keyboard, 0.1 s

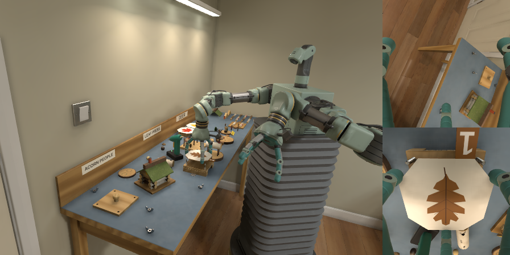R 69 515 1124, 0 100 0, -80 0 -60, 127, tips 0 -72 147, 61 35 147, -62 36 147. L 217 347 699, -47 79 -40, -60 -62 -51, 142, tips 0 82 147, 71 -41 147, -71 -41 147. Base. Camera 597, 2 31 95, 100 -5 0

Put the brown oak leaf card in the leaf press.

R> f4 x15 middle -2 1 1
